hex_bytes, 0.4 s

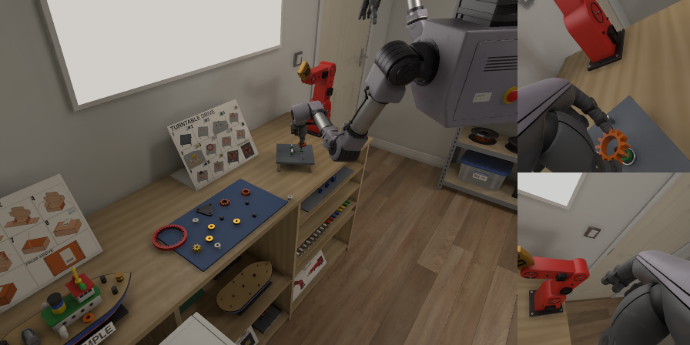R 462 247 1570, 0 100 0, -18 0 98, 96, tips 15 -12 123, 26 105 124, 5 106 125, -16 106 122, -40 102 103. L 205 774 1455, 0 100 0, -15 0 -99, 18, tips 14 -24 124, 22 -69 125, 5 -45 63, -12 -42 56, -28 -39 51. Base. Camera 891, 0 54 84, 100 0 0

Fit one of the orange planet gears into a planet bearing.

8008008008008008000008008008008008008008008008008008008008008008007FF80185B7FE7FE7E5F9E800800800800800800800800800800800800800800800800800800
